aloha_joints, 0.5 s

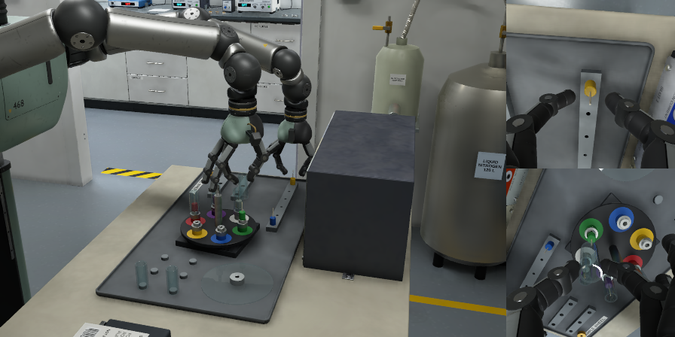R joints 116 -12 -135 51 -64 51 -67, 652 13 169, -1 0 -100, -75 -67 0, 18, tips 0 -19 145, 23 78 145, 0 17 146, -23 78 145. L joints 103 23 -132 50 -68 33 -59, 686 337 60, -1 0 -100, 100 5 -1, 30, tips 0 24 144, 23 -102 129, 0 -24 147, -23 -103 129. Torso joints 726. Base. Camera 1036 -1081 670, -29 88 -38, 95 31 0
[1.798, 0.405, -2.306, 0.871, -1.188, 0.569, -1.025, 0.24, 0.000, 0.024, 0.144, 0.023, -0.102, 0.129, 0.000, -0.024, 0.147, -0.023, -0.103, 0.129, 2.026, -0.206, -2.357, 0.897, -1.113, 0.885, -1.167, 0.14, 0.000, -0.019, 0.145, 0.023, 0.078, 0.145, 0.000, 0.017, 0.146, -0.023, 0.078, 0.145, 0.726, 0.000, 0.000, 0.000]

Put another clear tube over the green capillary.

[1.799, 0.407, -2.300, 0.882, -1.188, 0.562, -1.016, 0.24, 0.000, 0.025, 0.144, 0.023, -0.102, 0.129, 0.000, -0.024, 0.146, -0.023, -0.103, 0.129, 2.028, -0.193, -2.346, 0.916, -1.114, 0.870, -1.163, 0.02, 0.000, -0.011, 0.142, 0.023, 0.078, 0.145, 0.000, 0.003, 0.141, -0.023, 0.078, 0.145, 0.726, 0.000, 0.000, 0.000]
